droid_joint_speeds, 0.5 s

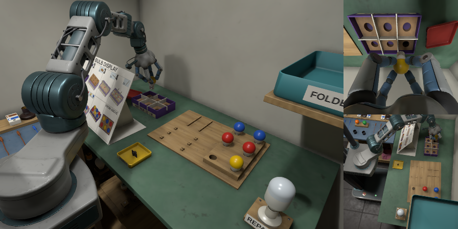R joints -43 11 46 65 16 50 -28, 702 353 146, 35 0 -94, 65 72 25, 36, tips 0 -27 156, 28 0 157, 0 28 157, -27 0 157. Torso joints 590. Base. Camera 39 -422 533, 63 59 -51, 70 -72 3

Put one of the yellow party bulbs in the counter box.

[0.14, -0.16, 0.49, -0.65, -0.07, 0.39, 0.04, 0.87, 0.000, 0.000, 0.000, -0.001, 0.002, -0.002, 0.002, -0.002, 0.000, 0.002, 0.002, -0.002, 0.000, 0.000, 0.000, 0.000]
